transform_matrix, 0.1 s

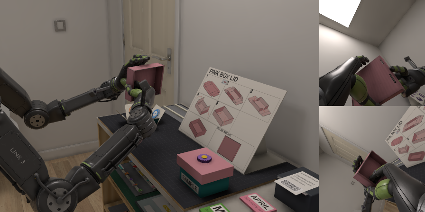R 505 -17 1080, -26 95 18, 97 26 0, 1, tips 15 40 124, 23 56 125, 6 56 125, -10 43 56, -22 42 51. L 559 7 1086, 30 -94 -14, -3 14 -99, 96, tips 16 23 116, 21 -120 115, 4 -121 116, -13 -122 112, -28 -115 94. Base. Camera 118 -986 1362, 43 84 -32, 89 -46 0
right matrix: 0.046 0.966 -0.255 0.505 -0.171 0.259 0.951 -0.017 0.984 0.000 0.177 1.080; gripper: 0.001; thumb: 0.015 0.040 0.124; index: 0.023 0.056 0.125; middle: 0.006 0.056 0.125; ring: -0.010 0.043 0.056; little: -0.022 0.042 0.051
left matrix: -0.953 -0.030 0.301 0.559 -0.302 0.142 -0.943 0.007 -0.014 -0.989 -0.145 1.086; gripper: 0.096; thumb: 0.016 0.023 0.116; index: 0.021 -0.120 0.115; middle: 0.004 -0.121 0.116; ring: -0.013 -0.122 0.112; little: -0.028 -0.115 0.094
base: 0.000 0.000 0.000

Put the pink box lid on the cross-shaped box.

right gripper: 0.000; thumb: 0.017 0.057 0.116; index: 0.022 0.046 0.121; middle: 0.006 0.048 0.121; little: -0.021 0.041 0.051
left matrix: -0.957 -0.051 0.285 0.559 -0.289 0.130 -0.948 0.010 0.011 -0.990 -0.139 1.083; thumb: 0.015 0.027 0.114; little: -0.028 -0.118 0.092
